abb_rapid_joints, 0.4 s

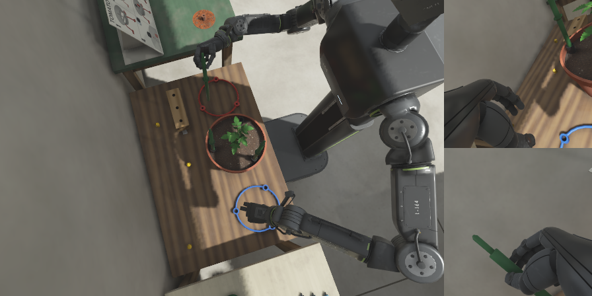R joints -10 29 11 122 82 -32 46, 485 -219 506, 37 93 0, 93 -37 0, 9, tips 13 28 104, 20 49 105, 6 49 105, -9 35 47, -18 35 43. L joints 48 77 -74 116 59 -36 20, 455 291 339, 0 -1 -100, -89 46 0, 36, tips 12 -15 105, 20 -64 105, 5 -63 105, -8 -34 56, -18 -33 50. Torso joints 832. Base. Camera 561 260 1267, -6 -23 -97, -96 29 -1
T_ROB_R: MoveAbsJ [-10.4,29.1,11.2,122.1,82.1,-32.4,45.5], vmax, fine, tool0;
T_ROB_R: g_MoveTo 8.9;
T_ROB_R: Set_thumb [13.0,27.5,104.2];
T_ROB_R: Set_index [20.1,49.1,105.1];
T_ROB_R: Set_middle [6.1,48.9,105.2];
T_ROB_R: Set_ring [-8.7,35.5,46.9];
T_ROB_R: Set_little [-18.2,35.1,42.9];
T_ROB_L: MoveAbsJ [48.2,77.3,-73.5,115.7,58.7,-36.2,20.1], vmax, fine, tool0;
T_ROB_L: g_MoveTo 36.0;
T_ROB_L: Set_thumb [12.3,-15.0,104.8];
T_ROB_L: Set_index [20.4,-63.8,105.3];
T_ROB_L: Set_middle [5.1,-63.3,104.9];
T_ROB_L: Set_ring [-8.4,-33.9,55.5];
T_ROB_L: Set_little [-18.1,-32.9,50.2];
Set_torso [831.6];
Set_base [0.0,0.0,0.0];

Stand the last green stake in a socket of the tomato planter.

T_ROB_R: MoveAbsJ [-15.0,30.1,6.5,128.8,97.4,-41.6,33.5], vmax, fine, tool0;
T_ROB_R: g_MoveTo 0.0;
T_ROB_R: Set_thumb [14.7,45.6,97.5];
T_ROB_R: Set_index [18.8,41.7,102.5];
T_ROB_R: Set_middle [4.5,39.7,101.4];
T_ROB_R: Set_ring [-8.9,35.6,46.8];
T_ROB_R: Set_little [-17.9,35.1,42.8];
T_ROB_L: g_MoveTo 35.8;
T_ROB_L: Set_thumb [12.4,-14.5,103.9];
T_ROB_L: Set_ring [-8.4,-33.7,55.5];
T_ROB_L: Set_little [-18.1,-32.7,49.7];
Set_base [0.1,0.2,0.0];
